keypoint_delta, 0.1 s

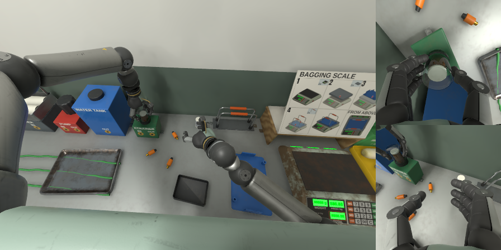R 24 553 369, -35 56 75, 90 0 43, 52, tips 0 -36 145, 23 34 146, 0 34 146, -23 34 146. L -234 593 495, 0 100 0, -58 0 -81, 51, tips 0 33 144, 23 -28 146, 0 -36 146, -23 -27 146. Base. Head 3 54. Camera 1514, 0 81 59, 100 0 0

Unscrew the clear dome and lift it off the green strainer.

R500500500496499499504499503t500500500i500501500m500501500r500500500 L500500501532500503467500498t500477493i500510498m500520496r500510498 B500500500
